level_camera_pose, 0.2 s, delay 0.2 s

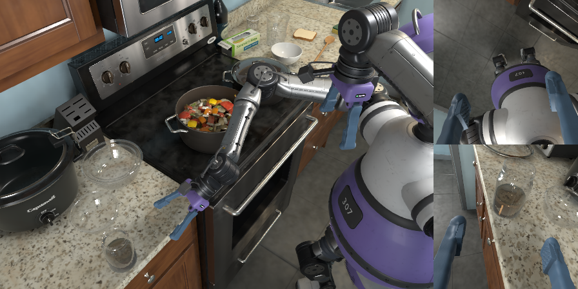R -143 825 541, -74 53 -41, -48 1 88, 100. L 242 475 537, 0 100 0, -13 0 99, 100. Camera 922, -1 70 71, 100 1 0
R464706385426553459452501588100 L560619384500600500487500599100

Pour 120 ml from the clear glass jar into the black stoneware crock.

R456711382424550459453500588100 L561619384500600500487500599100
